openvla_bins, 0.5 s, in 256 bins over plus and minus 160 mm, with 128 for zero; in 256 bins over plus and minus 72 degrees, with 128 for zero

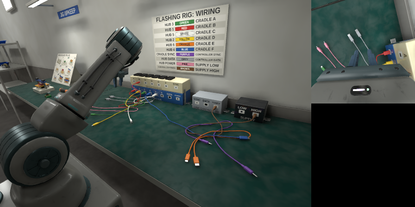R -234 -119 1014, -18 73 66, 76 -33 56, 27. Base. Camera 382, -9 -91 -40

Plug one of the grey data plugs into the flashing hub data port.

87 151 180 125 91 113 62 128 128 128
